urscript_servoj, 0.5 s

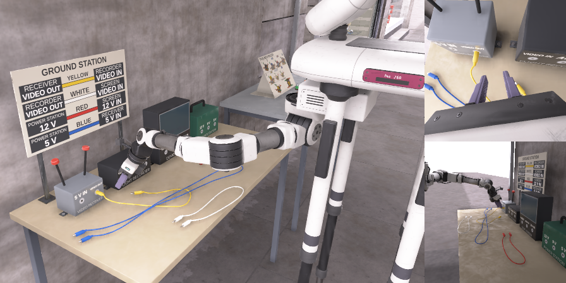R joints -79 94 101 97 -69 -57 -48, 797 312 82, 48 19 -86, 36 -93 -1, 34. Torso joints 642. Base. Camera -102 1159 785, 47 -78 -41, -85 -52 2
servoj([-1.3757, 1.6377, 1.7550, 1.7008, -1.2119, -0.9875, -0.8326])
rq_move(175)
set_torso([0.642])
set_base([0.000, 0.000, 0.0000])

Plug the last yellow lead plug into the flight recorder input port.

servoj([-1.2855, 1.6272, 1.7742, 1.8672, -1.0257, -1.2463, -1.4263])
set_torso([0.645])
